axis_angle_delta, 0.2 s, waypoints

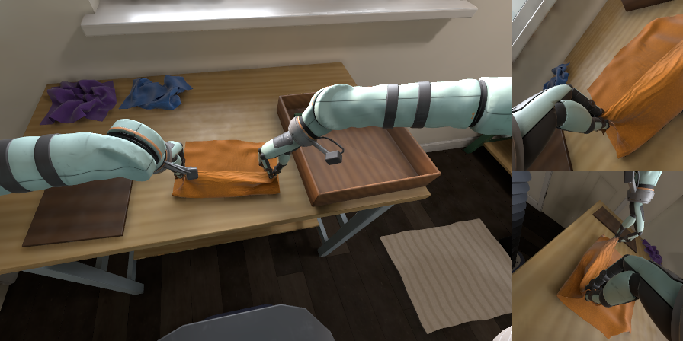R 473 -125 40, -10 2 -99, 17 98 0, 0, tips 13 33 105, 21 40 105, 4 39 106. L 505 85 40, -9 1 -100, -98 15 9, 0, tips 13 -36 105, 20 -42 106, 4 -38 105. Base. Camera 200 -16 492, 53 -14 -84, -18 -98 5

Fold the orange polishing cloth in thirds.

right position: 0.7 -0.1 -0.7; rotation: 0.19 0.98 0.00 1.1; gripper: 0.1; thumb: 0.1 1.5 -0.5; index: -0.4 -0.9 -0.3; middle: 0.0 -0.5 -0.2
left position: 0.9 -0.1 -0.8; rotation: 0.18 0.98 0.00 2.1; gripper: 0.0; thumb: 0.1 -1.5 -0.6; index: -0.3 1.0 -0.4; middle: 0.0 0.4 -0.2
base: 0.0 0.0 0.0
